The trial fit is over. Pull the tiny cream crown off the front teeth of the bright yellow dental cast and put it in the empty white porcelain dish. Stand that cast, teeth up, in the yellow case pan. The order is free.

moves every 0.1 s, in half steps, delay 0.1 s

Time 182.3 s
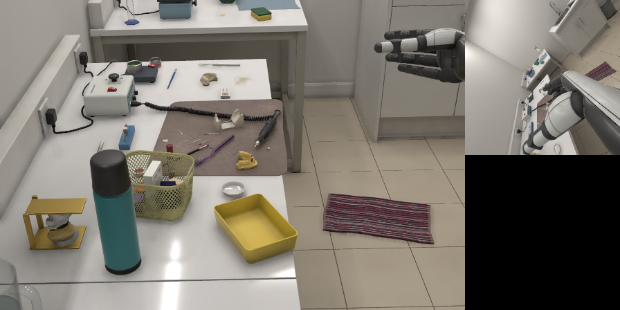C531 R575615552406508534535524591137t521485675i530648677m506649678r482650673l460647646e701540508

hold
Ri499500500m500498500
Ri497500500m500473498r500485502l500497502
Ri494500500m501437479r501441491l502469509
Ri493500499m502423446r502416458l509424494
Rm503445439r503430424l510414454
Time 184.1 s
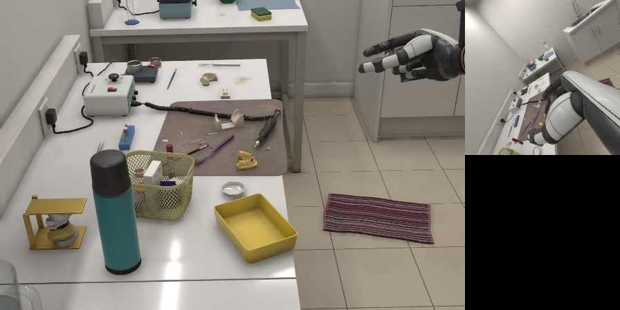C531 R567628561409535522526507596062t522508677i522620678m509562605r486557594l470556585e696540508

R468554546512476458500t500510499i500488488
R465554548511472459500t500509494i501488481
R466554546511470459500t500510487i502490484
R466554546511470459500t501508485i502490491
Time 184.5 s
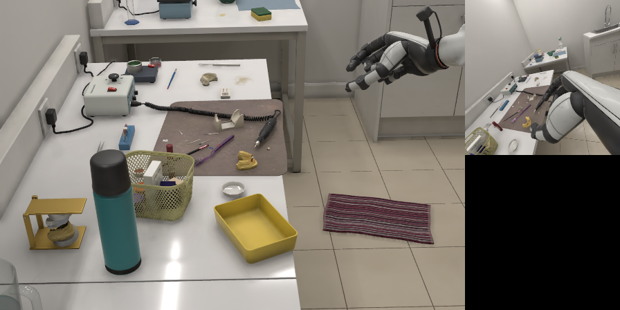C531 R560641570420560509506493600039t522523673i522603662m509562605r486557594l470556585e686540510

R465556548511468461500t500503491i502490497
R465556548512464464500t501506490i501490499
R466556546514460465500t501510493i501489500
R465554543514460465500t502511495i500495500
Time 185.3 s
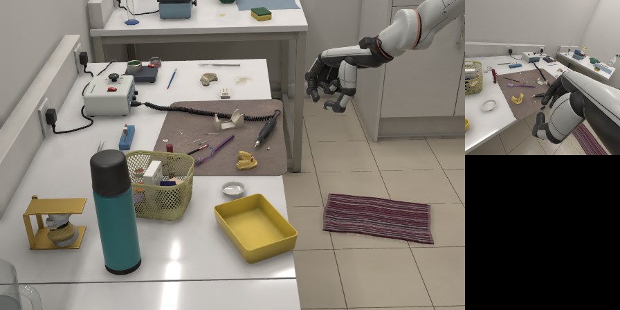C531 R545670590469594490439488578009t524543655i525585657m509562605r486557594l470556585e658552532

R460556539517448474500t501508496i502489495m500500497r500500497l500500497
R460558539519446475500t500502500i500499500m500500501r499500500l500499500
R459570535518448477500t500504501i499503502
R465588530517454480500t500502500i500501500m500500501r500500501l501500501
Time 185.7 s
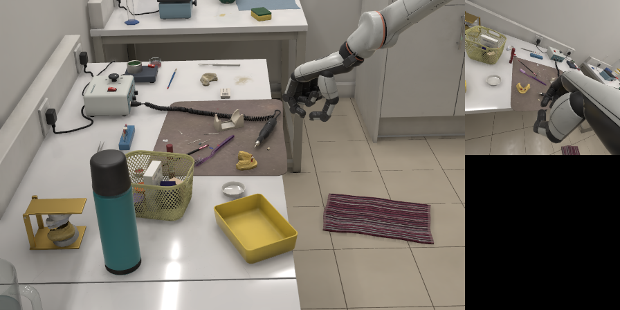C531 R538683598491599494414495551002t525548653i526580655m509561604r486557593l470555584e648561541

R477582520512466489500t500501501i500502501m500501500r500500501l501500501
R488556511506482496500
R495524503504494501500m500500501
R499508497
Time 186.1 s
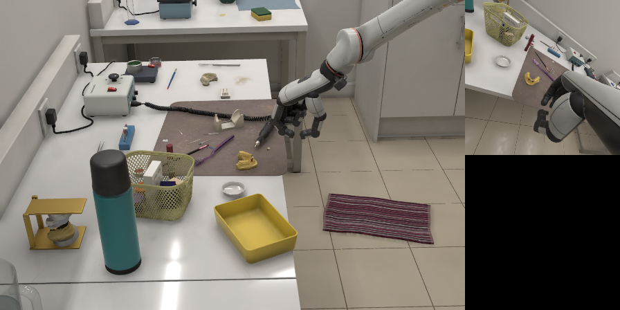C531 R534699603501600500405501531003t525549655i526584657m509562605r486557594l470555585e637576549

hold
hold
hold
hold
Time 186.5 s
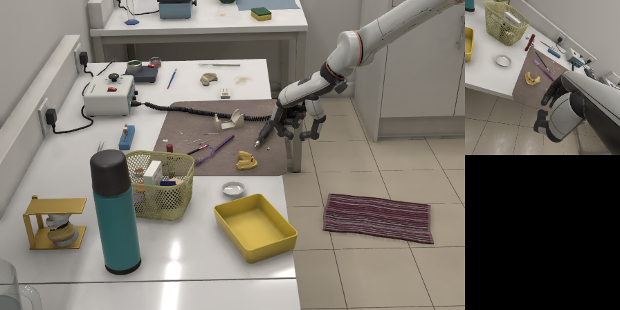C531 R534699603500600500405500531003t525549655i526584657m509562606r486557594l470555585e637576549

R503496497
hold
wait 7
R494498498
R485502495
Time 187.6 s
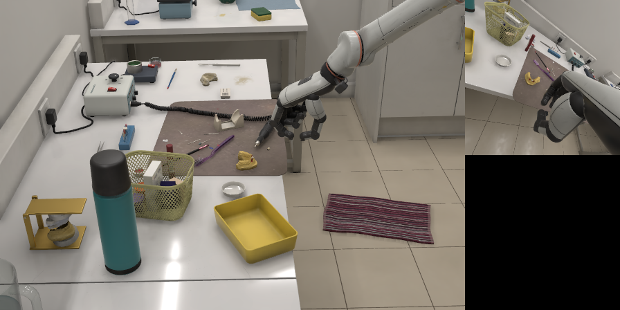C531 R534698602500600500405500531003t525549655i526584657m509562606r486557594l470555585e637576549

R463506490
R442510489
R428512487
R423514483500498500500
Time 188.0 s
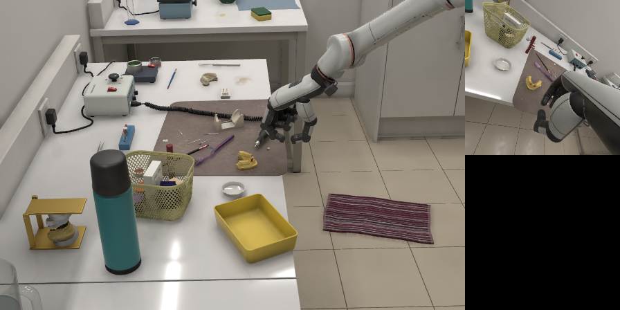C531 R526700601500600500405500531003t525549655i526584657m509562606r486557594l470555585e633581549

R425512486
R433512486
R455508489
R475502494
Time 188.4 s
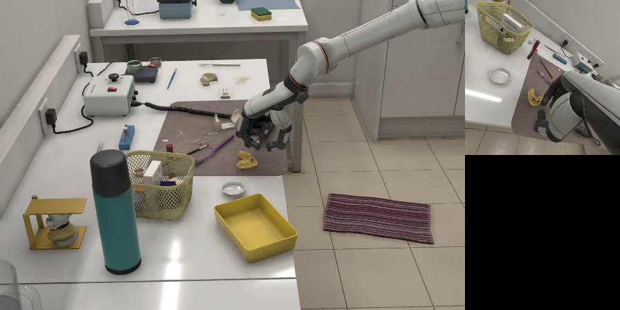C531 R510704598501600499405502530003t525549655i526584657m509562606r486557594l470555585e624595548

hold
R498496499
hold
hold
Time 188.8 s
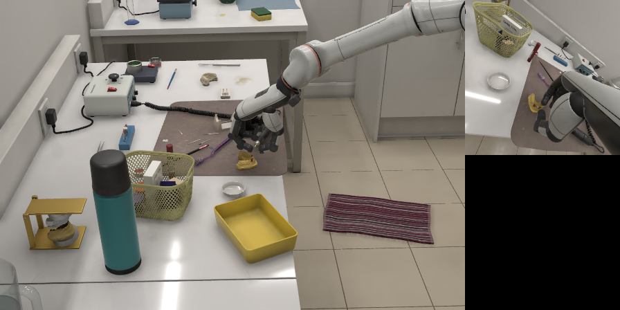C531 R507704597501600500405501530003t525549655i526584657m509562606r486557594l470555585e623598548

hold
hold
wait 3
R498502499
R492508497
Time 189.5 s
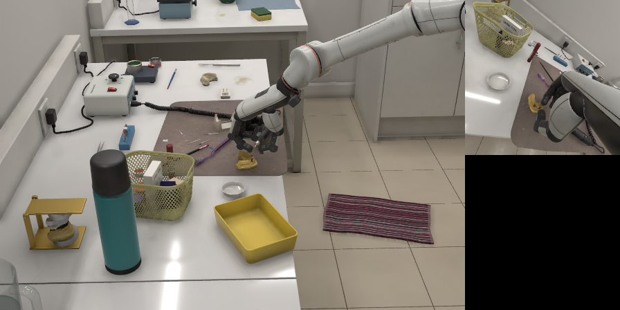C531 R507704597500600500405500530003t525549655i526584657m509562606r486557594l470555585e623598548

R489516496
R491520497
R494516498
R499508497
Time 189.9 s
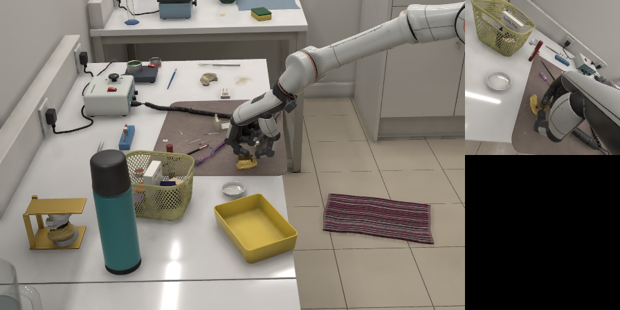C531 R504708597501600500405501530003t525549655i526584657m509562606r486557594l470555585e621602548

R501500498
hold
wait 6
Rt500506500i500495500
hold
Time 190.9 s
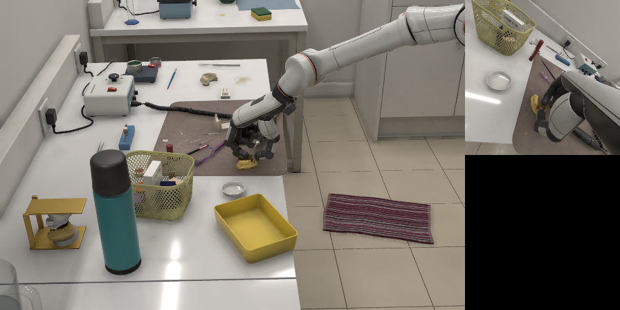C531 R504709597500600500405500530003t525549655i526584657m509562606r486557594l470555585e621603548

Ri500495500
Rt500504500i501495500
Rt500498500i501495500
Rt500499499i500499499
